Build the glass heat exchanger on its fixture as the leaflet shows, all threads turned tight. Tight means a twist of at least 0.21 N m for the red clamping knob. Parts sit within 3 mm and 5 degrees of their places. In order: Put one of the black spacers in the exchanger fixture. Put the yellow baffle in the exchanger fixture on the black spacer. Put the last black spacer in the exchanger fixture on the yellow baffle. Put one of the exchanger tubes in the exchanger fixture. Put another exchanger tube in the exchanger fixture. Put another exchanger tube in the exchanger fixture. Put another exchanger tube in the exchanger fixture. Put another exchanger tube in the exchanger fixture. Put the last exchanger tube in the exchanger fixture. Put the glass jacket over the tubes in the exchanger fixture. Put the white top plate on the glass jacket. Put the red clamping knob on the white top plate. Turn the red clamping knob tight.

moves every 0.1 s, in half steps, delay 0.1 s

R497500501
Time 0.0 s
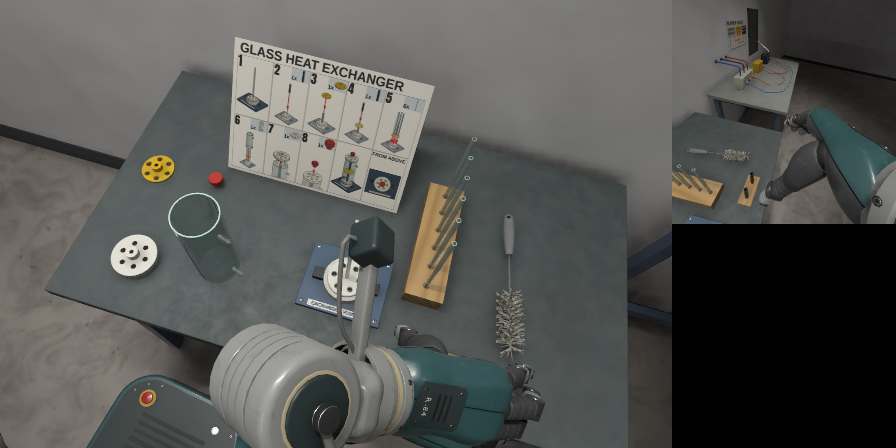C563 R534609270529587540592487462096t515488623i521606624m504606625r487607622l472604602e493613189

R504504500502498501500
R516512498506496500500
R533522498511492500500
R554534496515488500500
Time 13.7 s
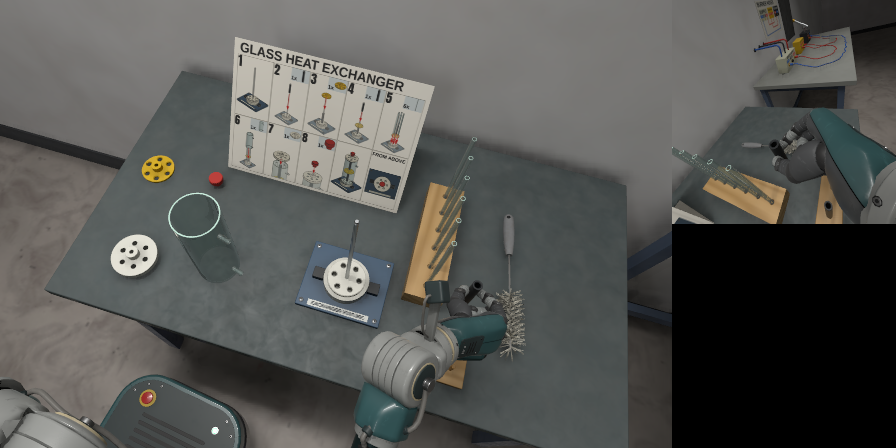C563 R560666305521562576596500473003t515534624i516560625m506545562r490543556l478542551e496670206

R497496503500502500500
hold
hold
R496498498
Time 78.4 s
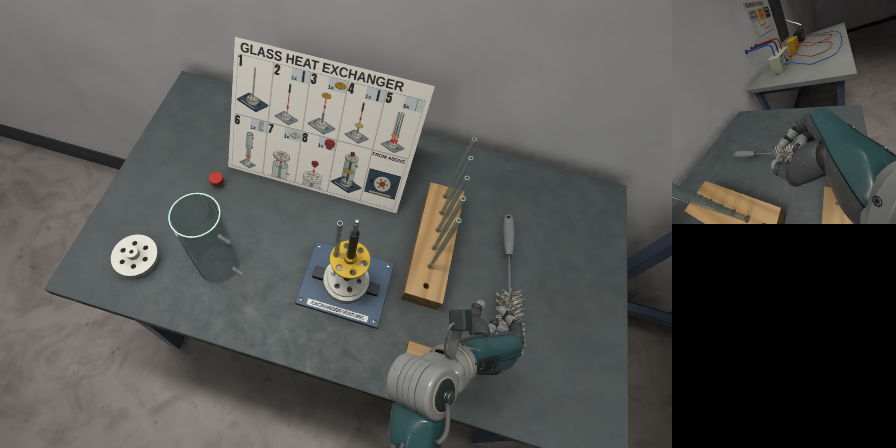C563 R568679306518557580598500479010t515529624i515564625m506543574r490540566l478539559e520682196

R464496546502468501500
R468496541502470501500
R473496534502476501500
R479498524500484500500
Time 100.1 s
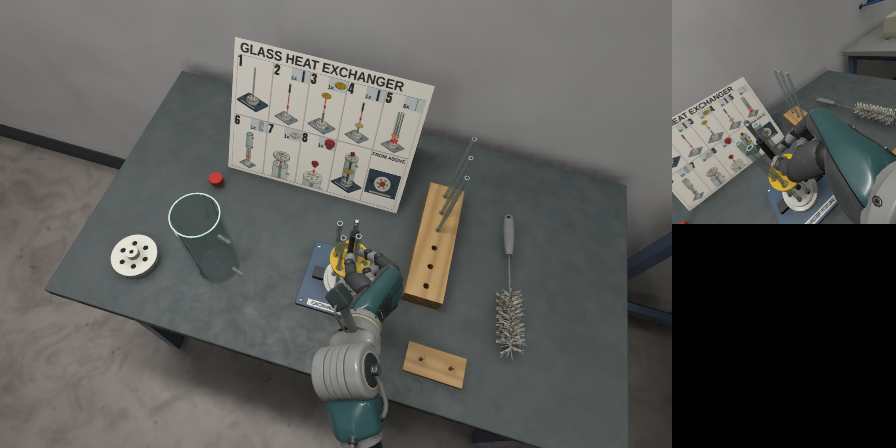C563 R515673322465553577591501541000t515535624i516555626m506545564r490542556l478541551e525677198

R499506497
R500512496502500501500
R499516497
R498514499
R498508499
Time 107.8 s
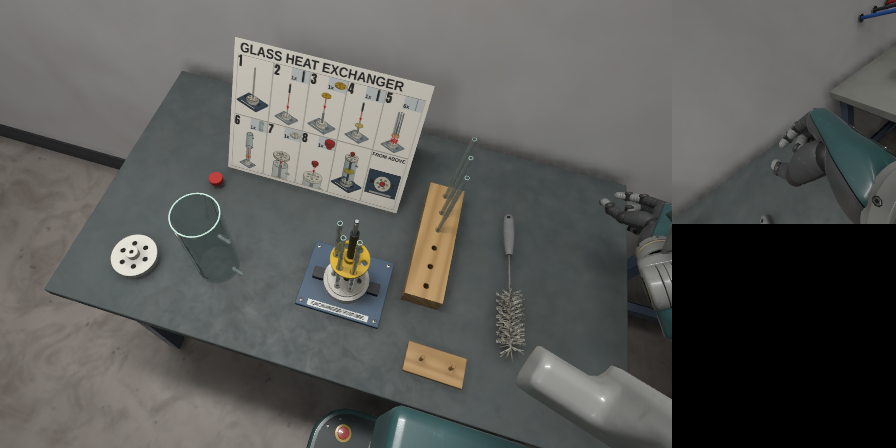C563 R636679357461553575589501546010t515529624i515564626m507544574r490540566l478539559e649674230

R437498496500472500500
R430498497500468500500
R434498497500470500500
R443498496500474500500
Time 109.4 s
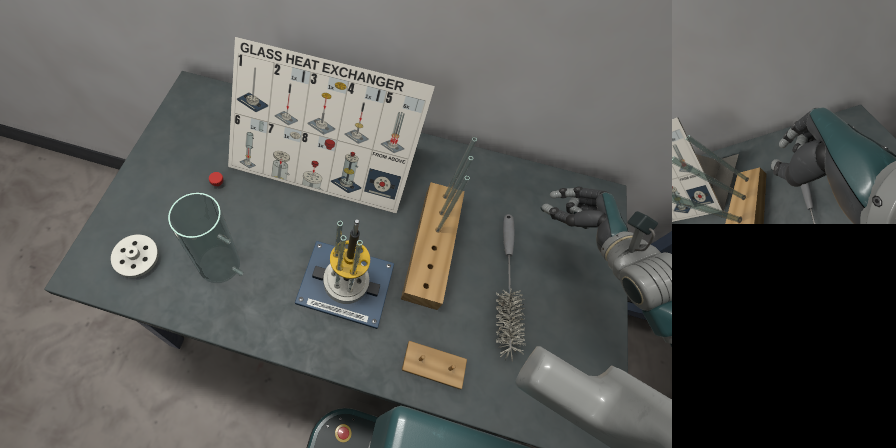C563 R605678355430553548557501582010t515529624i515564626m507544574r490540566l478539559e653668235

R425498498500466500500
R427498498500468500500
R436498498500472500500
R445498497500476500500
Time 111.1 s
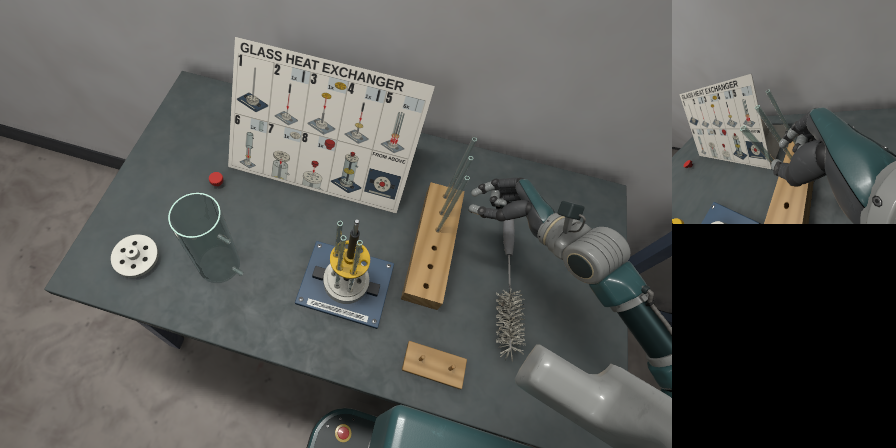C563 R571681357418553523527501596010t515529624i515564626m507544574r490540566l478539559e645673252

hold
R498498499
hold
hold
R488502502
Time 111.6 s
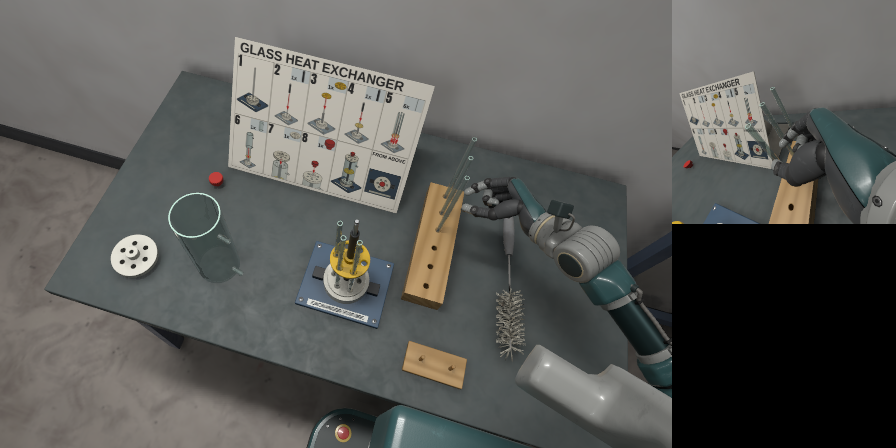C563 R570682357418553523527501596010t515529624i515564626m507544574r490540566l478539559e645674252

R481504505
R476506505
R476506505
hold
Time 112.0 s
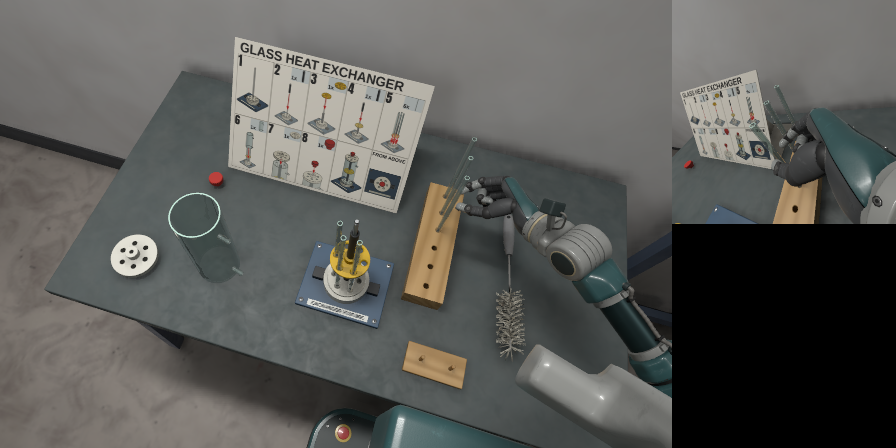C563 R566683358418553523527501596010t515529624i515564626m507544574r490540566l478539559e642676255

R494500500
hold
Rt500505500i500494500
hold
Ri501493500
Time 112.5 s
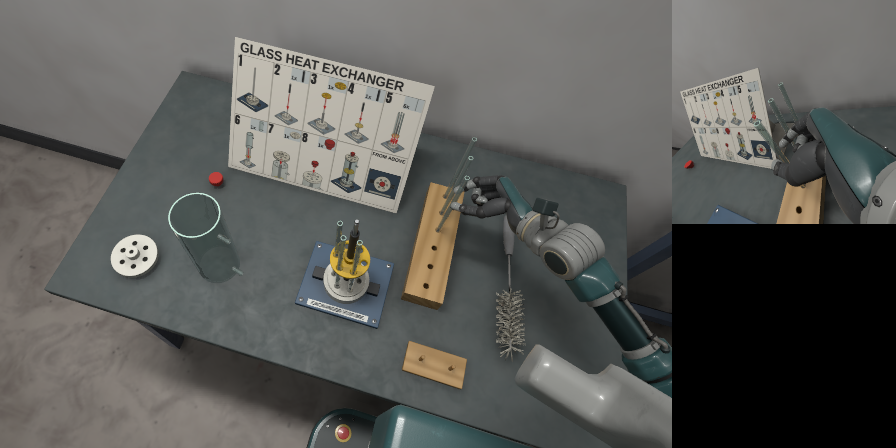C563 R565683359418553523527501596007t515531624i515562626m507544574r490540566l478539559e641676255

Rt500504500i501493500
Rt500504500i501493500
Rt500502500
Rt501504499i501494498
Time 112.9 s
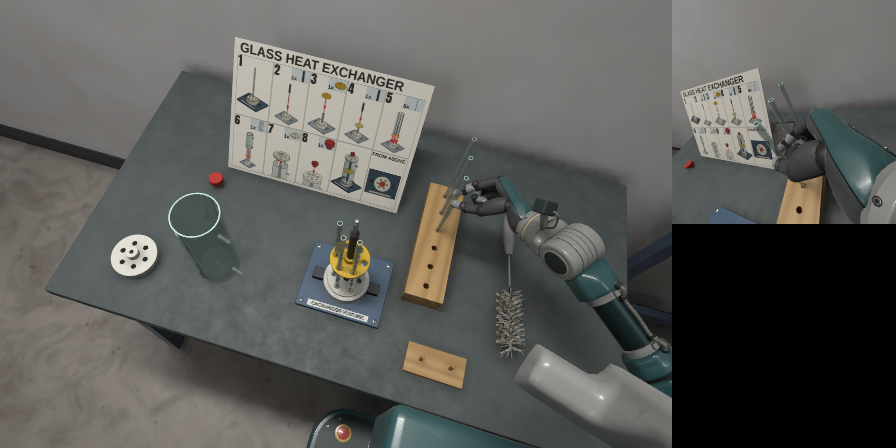C563 R565683359418553523527501596001t515534625i516556627m507544574r490540566l478539559e641676255

Rt501509497i502491496m500500497r500500497l501500498
Rt501513495i502488495
Rm500500497r500500497l501500497
Rt501513496i502487496m500500497r500500497
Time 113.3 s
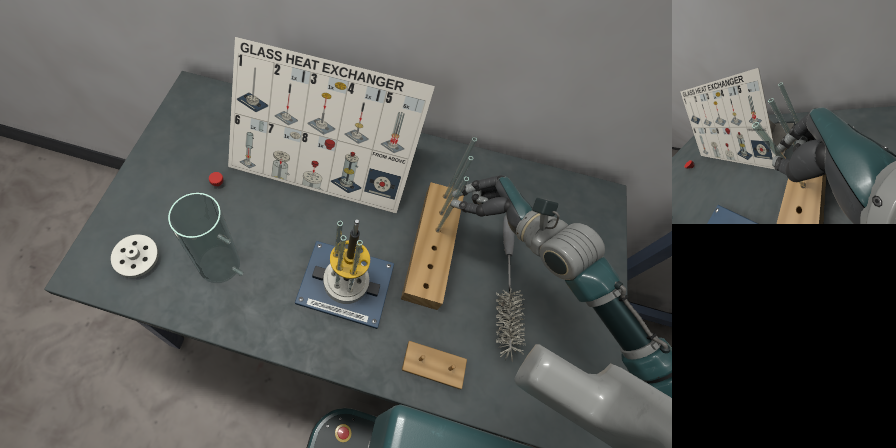C563 R565683359418553523527501596000t515535624i517555626m507544571r490540563l479539557e641676255

Rm500500497l500500498
Rm500500497r500500497l500500498
hold
Rt501512497i501487495m500500497r500500497l500501498
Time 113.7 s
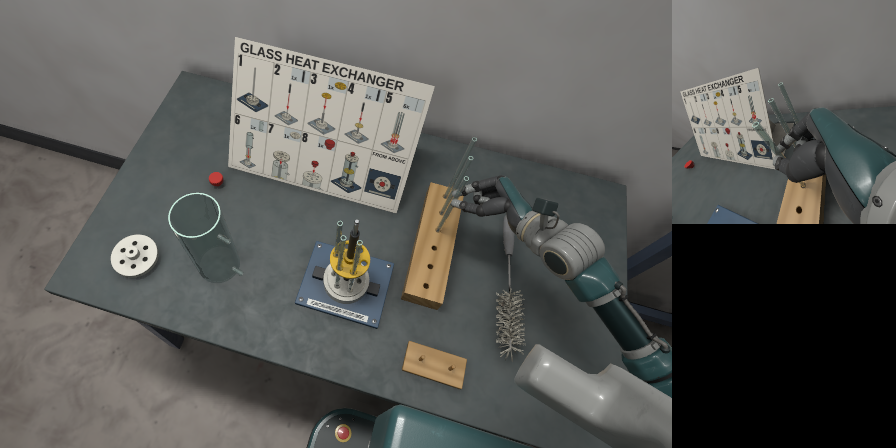C563 R565683359418553523527501596000t515535624i517555626m507544568r491540560l479540555e641676255

R498492499
R498478499t502512496m500500497r499501498l500501498
R498458499
R498438499
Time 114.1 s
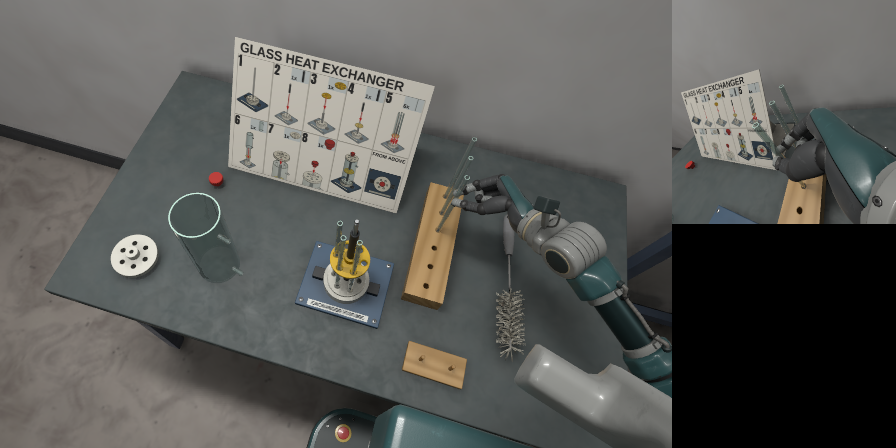C563 R565678359418553523527501596000t515535624i516554626m507544564r490541558l479541552e642675256

R496428498m500501498r500501499l500501499
R496424498
R492432499500496500500e511468526
R482452497500490500500r500501499e507472526
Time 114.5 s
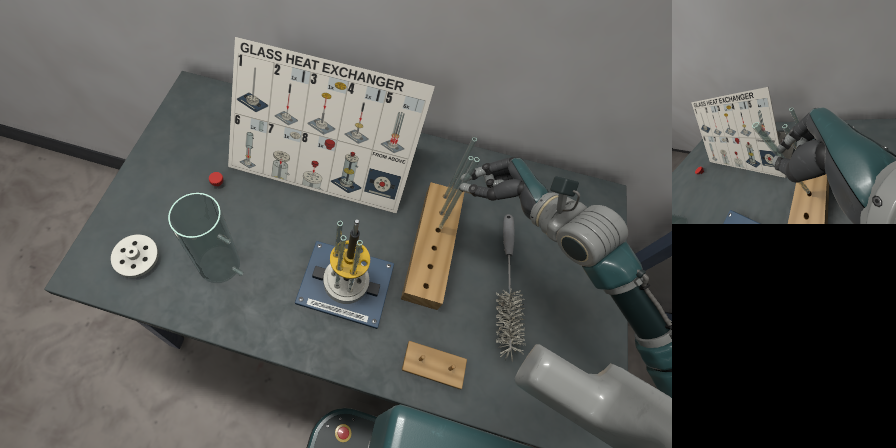C563 R565664359418553523527501596000t515535624i516554626m507545563r490541557l478542551e644669262

R467468497500484500500e499480528
R452474496500476500500
R441476496500468500500
R435476495500464500500
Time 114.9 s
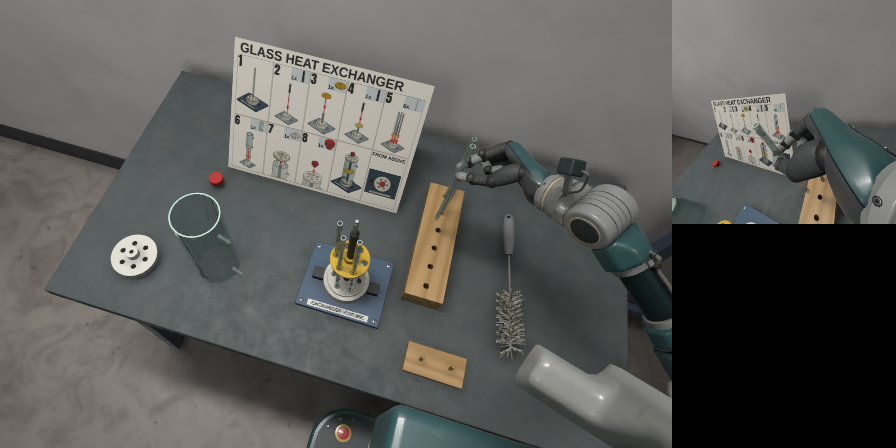C563 R557657357416553510513501599000t515535624i516554626m507545562r490542556l478542551e642665269

R431474494500464500500
R429474493500464500500
R429472493500464500500
R432472492502464501500
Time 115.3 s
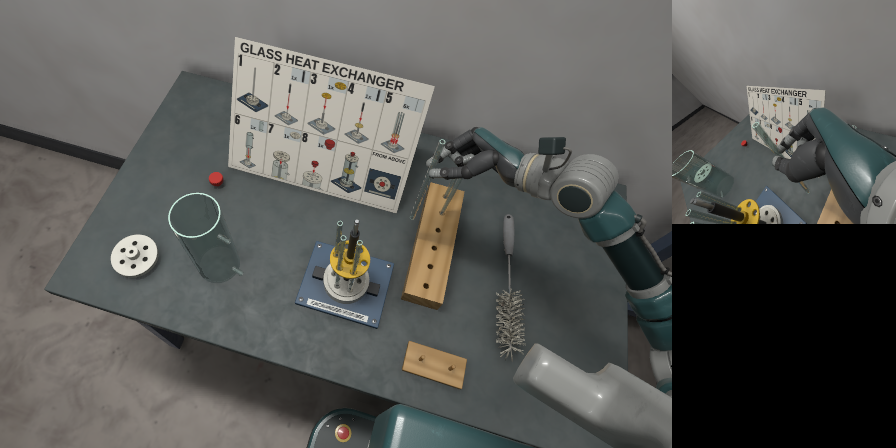C563 R541651355416552484482501598000t515535624i516554626m507545562r490542556l478542551e634662281

R435474491500464500500
R437478490500464500500
R444482490500464500500
R450486490500464500500
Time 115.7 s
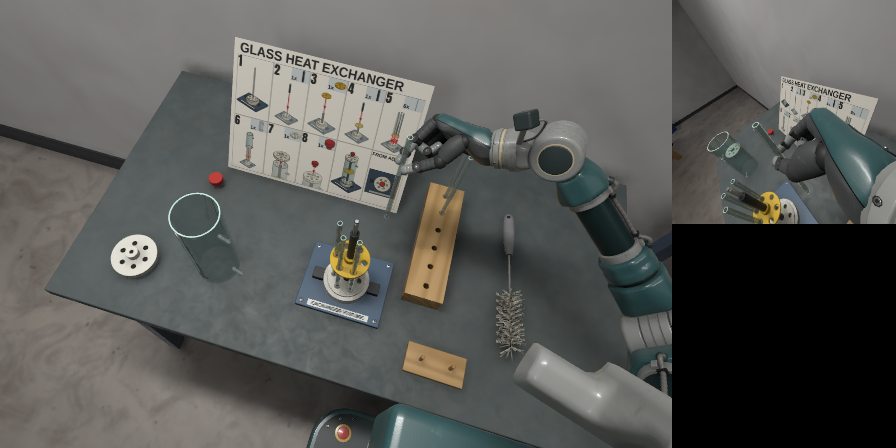C563 R529647353423552464459501591000t515535624i516554626m507545562r490542556l478542551e623659292

R457488489500466500500
R460490486500466500500
R462494487500464500500
R464494488500464500500
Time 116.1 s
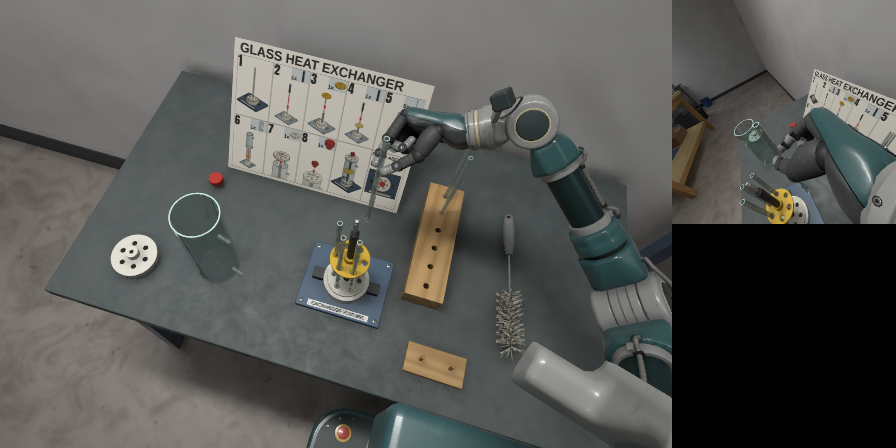C563 R521644349435552445436500577000t515535624i516554626m507545562r490542556l478542551e612656299

R462494487501464498500
R462492487501464498500
R465494486500466500500e446468528
R469496485500470500500e459464520
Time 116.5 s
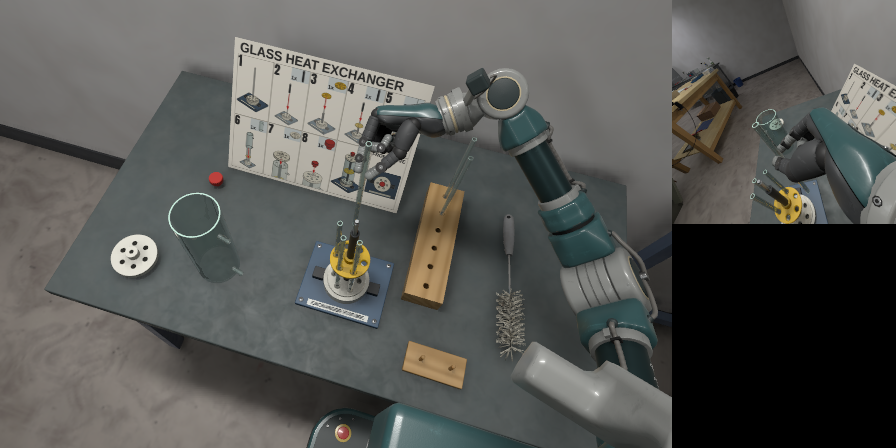C563 R514643346452552429417500556000t515534624i516554626m507545562r490542556l478542551e600650306

R480502481500478500500e482470512
R492510471500488500500e508490501
R503516467500496500500e526504493
R505516467500498500500
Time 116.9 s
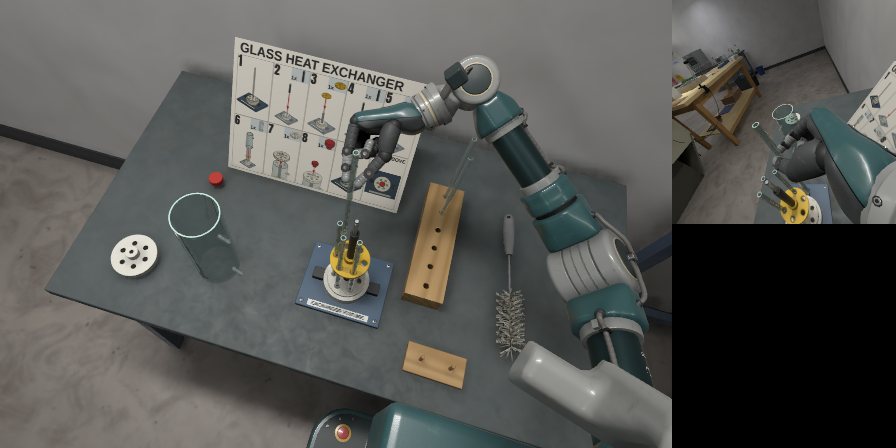C563 R511644341462552423410500544000t515534624i516554626m507545562r490542556l478542551e600647306

R503512477
hold
hold
hold
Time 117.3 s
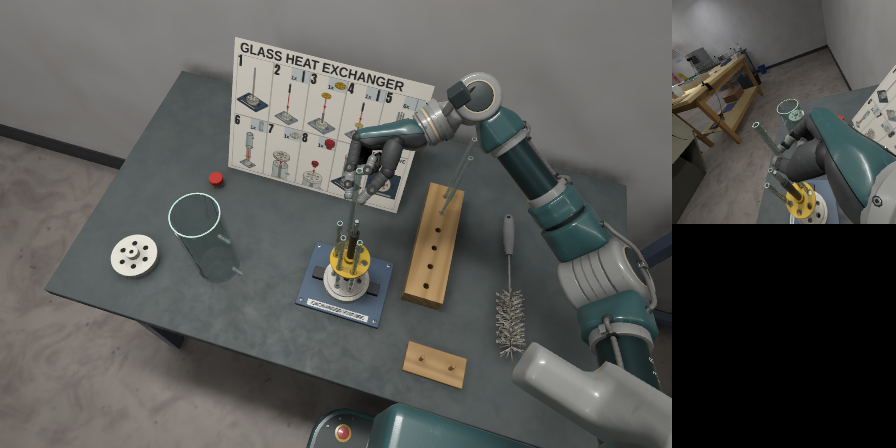C563 R512646338463552423410500544000t515534624i516554626m507545562r490542556l478542551e602649305

R496506498
R496514500
R497516501498500499500
R498514499
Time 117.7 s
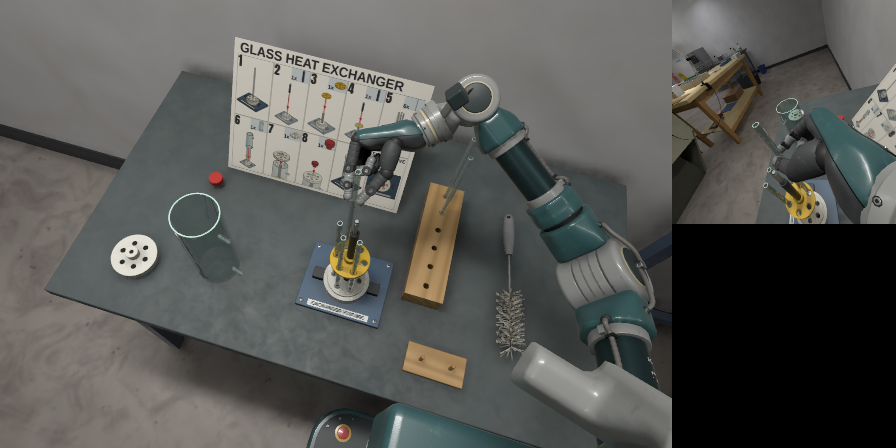C563 R512648338463552423410500544000t515534624i516554626m507545562r490542556l478542551e602650305

R498510499
hold
hold
hold
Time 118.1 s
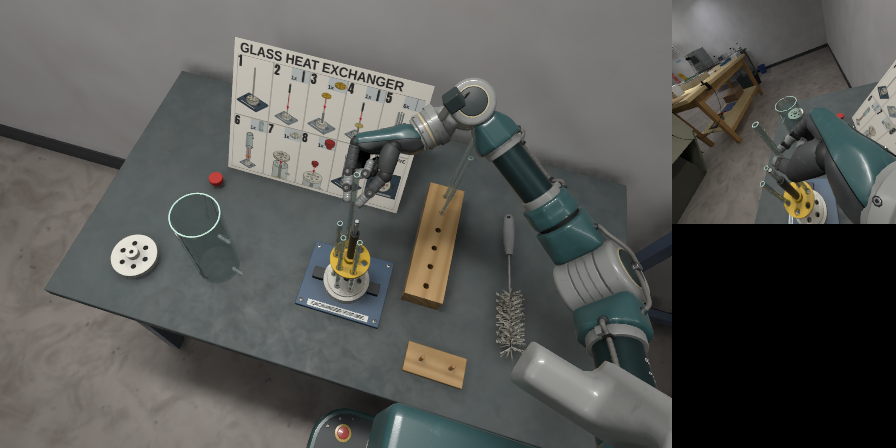C563 R512650338463551423410501544000t515534624i516554626m507545562r490542556l478542551e602650305

R499512497
R499530497
R499550497502500501500
R499562497
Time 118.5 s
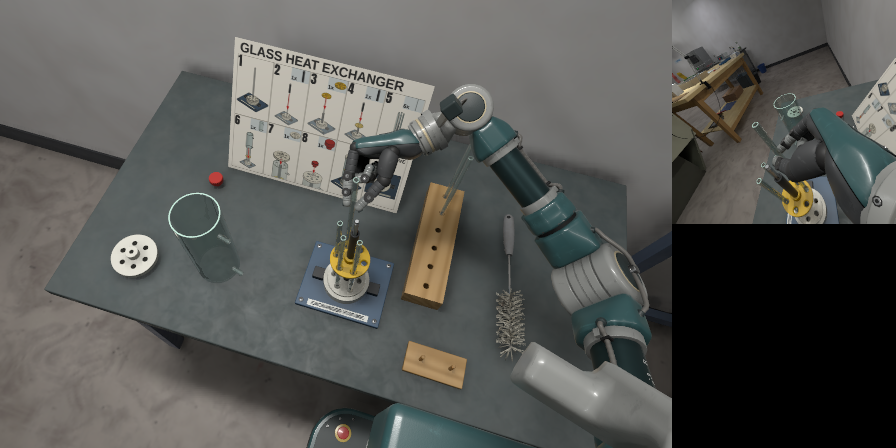C563 R512656338463552423410500544000t515534624i516554626m507545562r490542556l478542551e602654304

R499568497
R499566497
R499552497e499518491
R499536497
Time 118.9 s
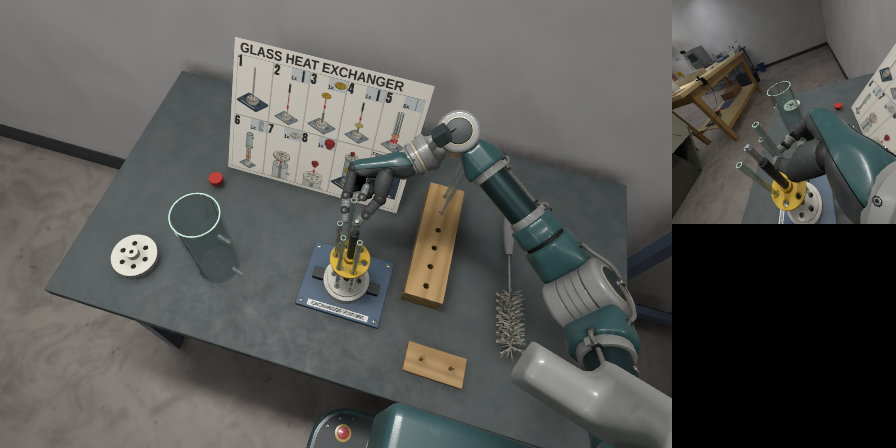C563 R512671338463552423410500544000t515534624i516554626m507545562r490542556l478542551e601660301

R499518497
hold
hold
R498506499
R498512499
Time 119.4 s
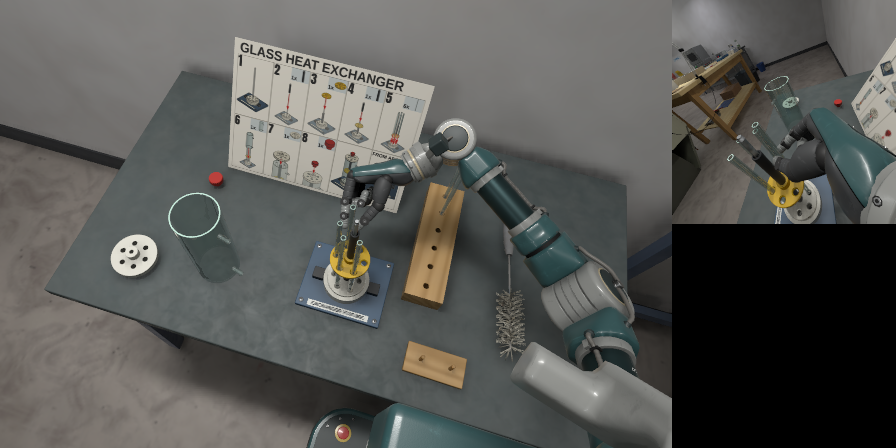C563 R512672338463552423410500544000t515534624i516554626m507545562r490542556l478542551e601661300

R498516499
R496514498
R497508497
R499502497
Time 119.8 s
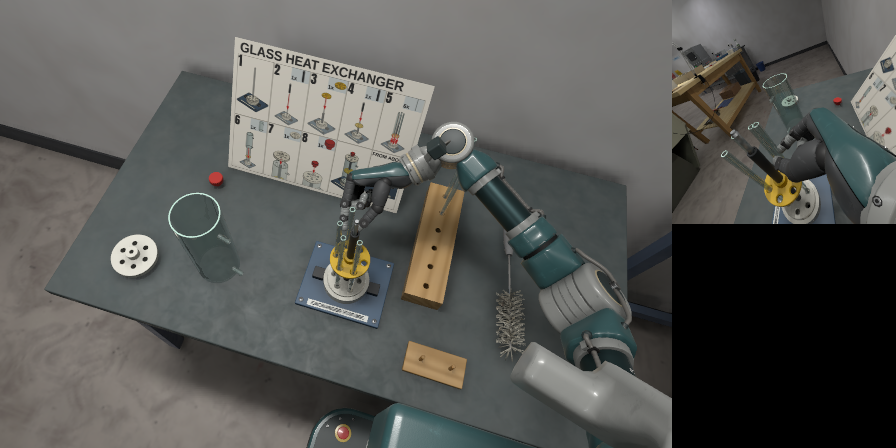C563 R512675338463552423410500544000t515534624i516554626m507545562r490542556l478542551e600662300

hold
hold
R498506499498500499500
R498512499
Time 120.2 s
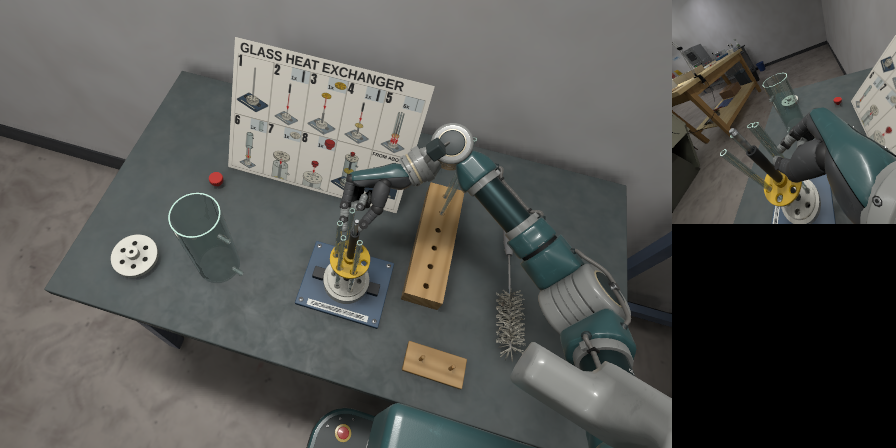C563 R512676338463552423410500544000t515534624i516554626m507545562r490542556l478542551e600662300

R498514499
R498512499t501510497i501492497r500501500
R498508499t500503499i500497499
Rt500499500i500501500r500499500
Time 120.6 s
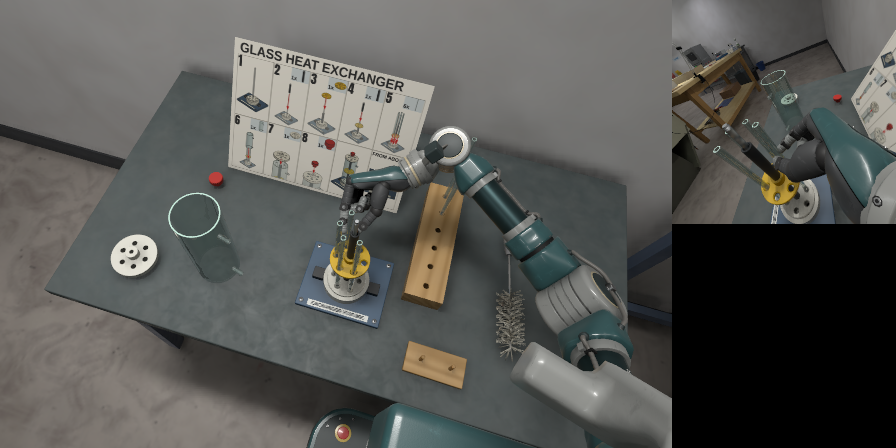C563 R512679338463551423410501544000t515535624i516555626m507545562r490543556l478542551e599663300

Rt500498500i500501500r500499500
Rt500498500i500502500
Rt500498500i500502500
Rt500495500i499507500m500500502r500500501l500499501
R499500497499500502500i499508499r500498503l500500503
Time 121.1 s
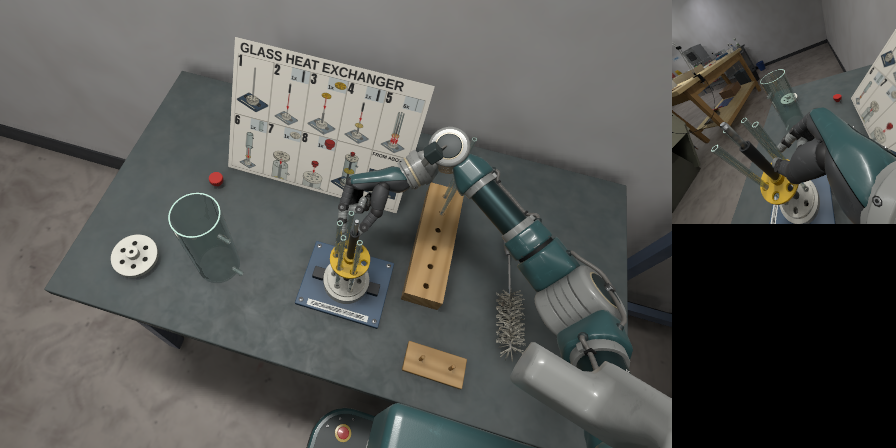C563 R512679338463551423410501544005t515531624i516557626m507545563r490542556l478542551e599663300

Rt500498500i499506499m500499507r500499506l501498505
Rt500501500m500499504l500499503
Rm499499507r500500503l501498504
Rm499500505r500500502
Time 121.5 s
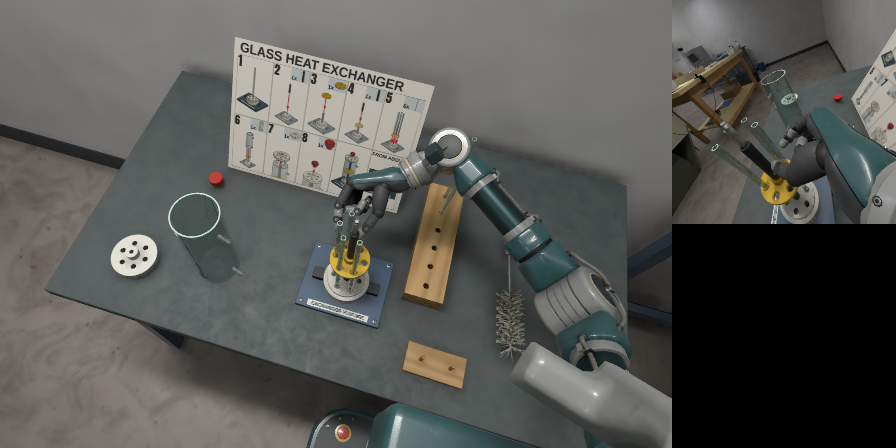C563 R512679338462551423410500544010t515529624i515564625m507544568r490541562l478540556e599664299

Rm500500505r500500502l501499503
Rr500500502l500500502
Rr500500502
R500498500r500500502
R503490508
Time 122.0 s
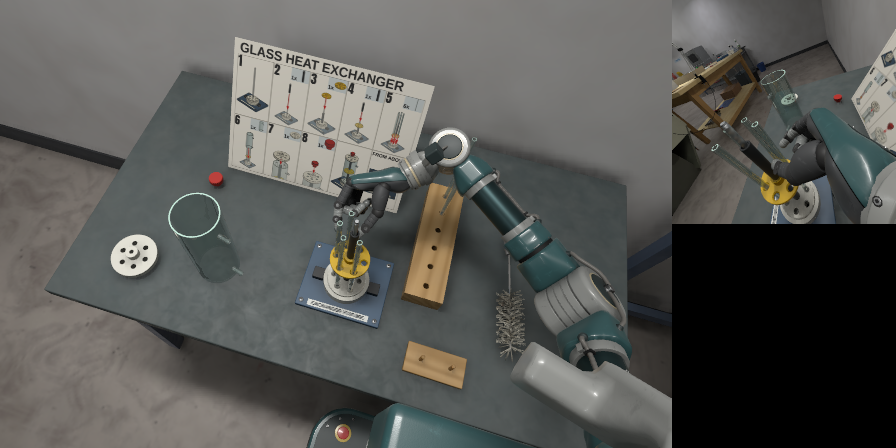C563 R512679338462551423410500544010t515529624i515564625m507543574r490540565l479539559e599664300

R507480516
R513468527
R521458534501504498500t500499500
R535452530501512498500
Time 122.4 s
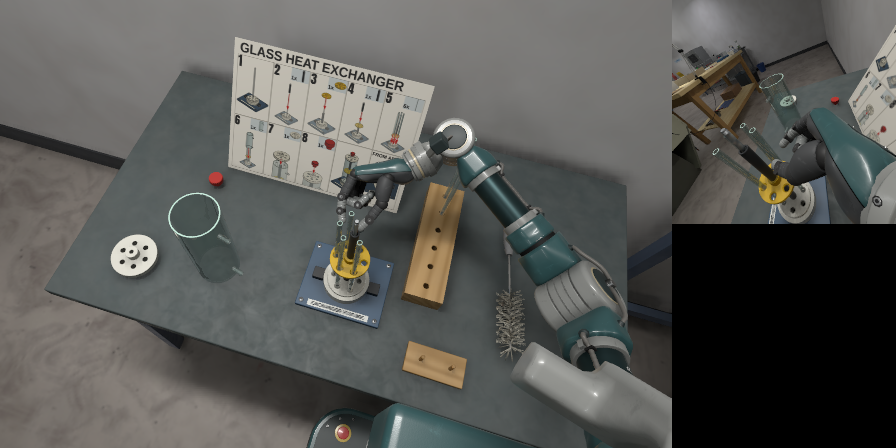C563 R515672344462551423411500545010t515529624i515564625m507543574r490540566l479539559e598659302

R550452520500522500500
R560448516500528500500e573488480
R566444512500532500500e581486475
R566442512500536500500
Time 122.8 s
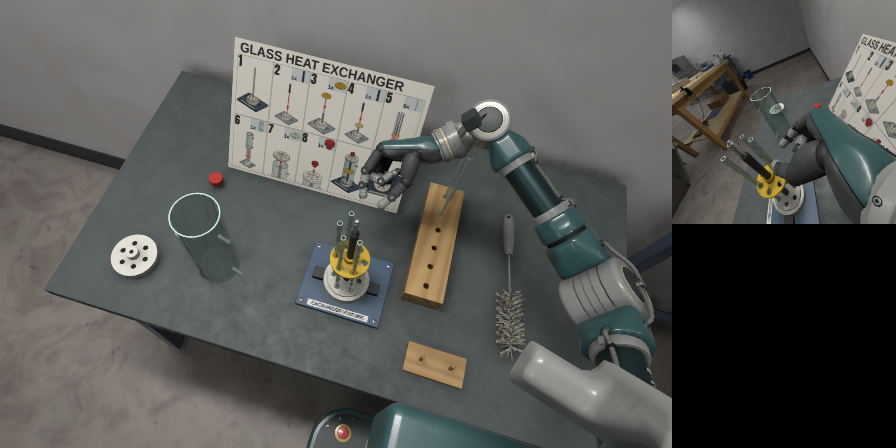C563 R525663349450551430419501559010t515528624i515564625m507543574r490540566l479539559e613656299

R566444512500536500500
R565446511500534500500
R565450511500534500500
R565460509500534500500
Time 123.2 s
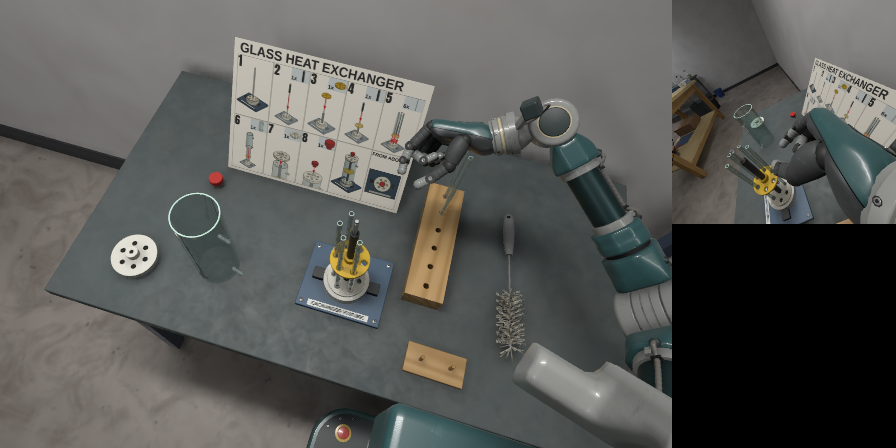C563 R540651352433551446438501578011t515528624i515564625m507543574r490540566l479539559e629653291

R565474509500536500500
R564494507500536500500e556496447
R565512505500534500500e553500444
R565526505500534500500e548508440
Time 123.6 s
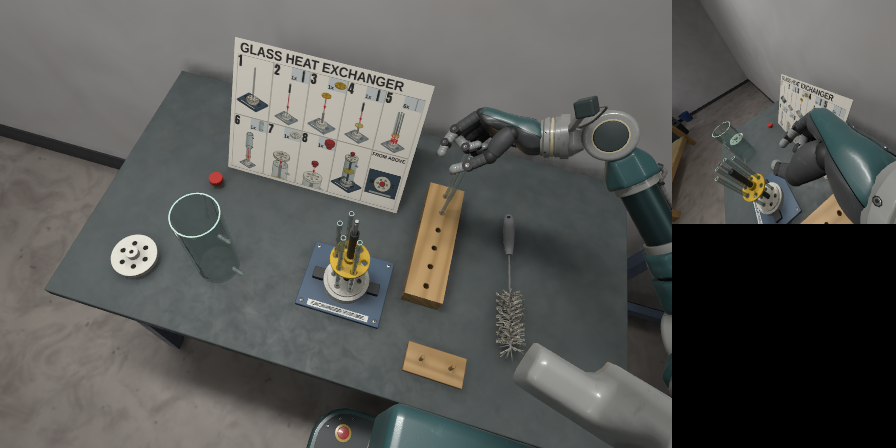C563 R555647356421552466461501592011t515528624i515564625m507543574r490540566l479539559e641652280

R565536505500534500500e543512437
R566540503500534500500
R563542504500534500500
R554542505500536500500
